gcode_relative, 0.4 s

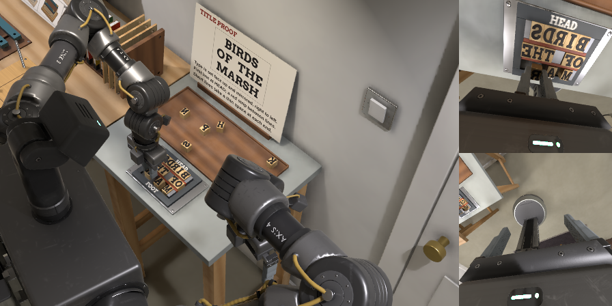R 343 -177 1259, 0 0 -100, 0 -100 0, 110. L 361 341 899, 0 0 -100, 23 -97 0, 19. Camera -18 -676 2347, 33 52 -79, 86 -51 1

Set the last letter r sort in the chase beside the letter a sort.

T2 G91 G1 X3.8 Y0.8 Z-4.9 A0.0 B0.0 C0.0 S0.0
